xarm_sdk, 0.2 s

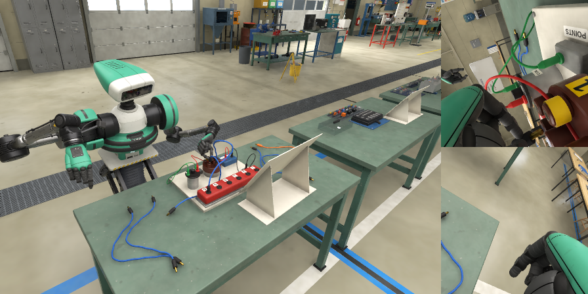R 466 -324 320, 1 1 -100, 99 -14 1, 16, tips 15 25 124, 16 68 125, 6 44 74, -10 40 66, -21 39 60. L 342 301 144, 90 -22 -38, 25 97 3, 0, tips 16 -38 123, 17 -55 124, 6 -44 65, -10 -42 58, -21 -41 53. Base. Camera 1362 -487 917, -67 57 -48, 63 77 4
right.set_servo_cartesian([465.7, -323.7, 320.0, 179.6, -0.7, 82.1])
right.set_gripper_position(138)
right.move_thumb(14.9, 25.3, 124.2)
right.move_index(15.5, 68.0, 125.4)
right.move_middle(6.1, 43.8, 74.4)
right.move_ring(-10.3, 40.3, 66.0)
right.move_little(-21.4, 38.9, 59.6)
left.set_servo_cartesian([342.3, 301.3, 143.7, 176.2, 67.5, 162.3])
left.set_gripper_position(0)
left.move_thumb(15.9, -37.6, 122.8)
left.move_index(16.8, -54.6, 123.9)
left.move_middle(6.3, -44.2, 65.0)
left.move_ring(-10.1, -42.2, 58.0)
left.move_little(-21.4, -40.9, 52.8)
base.move(0.0, 0.0, 0.0)

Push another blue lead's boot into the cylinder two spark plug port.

right.set_servo_cartesian([465.7, -323.7, 320.1, 179.6, -0.7, 82.1])
right.set_gripper_position(134)
right.move_thumb(14.8, 25.7, 124.0)
right.move_index(15.4, 68.2, 125.4)
right.move_middle(6.1, 43.7, 74.4)
right.move_ring(-10.4, 40.2, 66.0)
right.move_little(-21.1, 38.9, 59.7)
left.set_servo_cartesian([342.1, 301.3, 140.5, 176.2, 67.5, 162.2])
left.move_thumb(15.3, -37.5, 123.0)
left.move_index(16.1, -54.0, 123.9)
left.move_middle(6.3, -44.6, 66.1)
left.move_ring(-10.2, -42.2, 57.6)
left.move_little(-21.2, -40.8, 53.0)
base.move(0.1, 0.0, 0.0)
